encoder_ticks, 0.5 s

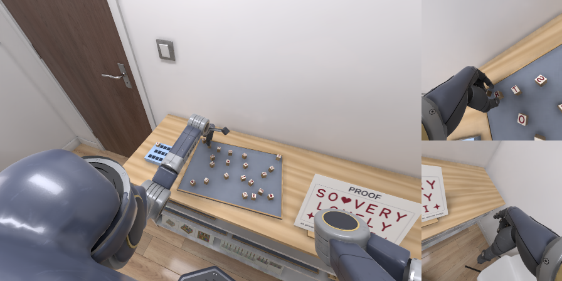R joints -13 59 71 127 -43 -99 -46, 334 -444 257, 0 0 -100, 68 -73 0, 72, tips 15 -12 123, 15 106 124, 6 44 75, -10 40 66, -22 39 60. L joints 38 34 -33 70 10 -63 13, 600 362 58, 0 0 -100, -95 -31 0, 14, tips 15 -26 125, 15 -67 125, 7 -43 74, -10 -40 66, -21 -39 60. Torso joints 639. Base. Head 32 47. Camera 101 43 700, 58 36 -73, 53 -85 0
1899,2715,2854,3498,1564,923,1529,72,15,-12,123,15,106,124,6,44,75,-10,40,66,-22,39,60,2477,2431,1676,2845,2161,1334,2193,14,15,-26,125,15,-67,125,7,-43,74,-10,-40,66,-21,-39,60,639,0,0,2048,2413,2583

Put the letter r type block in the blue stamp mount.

1899,2715,2854,3498,1564,923,1529,72,15,-12,123,16,106,124,6,44,75,-10,41,67,-21,40,61,2478,2434,1677,2842,2163,1335,2190,13,15,-27,124,15,-67,125,7,-43,74,-10,-40,65,-21,-39,60,639,0,0,2048,2413,2584
